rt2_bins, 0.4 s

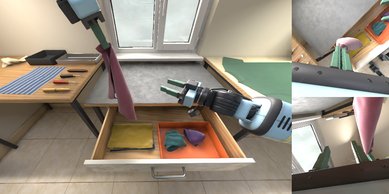R 582 -92 364, 58 81 -6, -81 58 0, 55. L 581 131 527, 37 -13 -92, -80 -54 -25, 3. Base. Head 0 43. Camera 241 0 612, 73 0 -68, 0 -100 0

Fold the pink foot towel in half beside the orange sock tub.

0 128 128 128 128 128 128 128 124 129 118 109 148 165 255 128 128 128 128 128
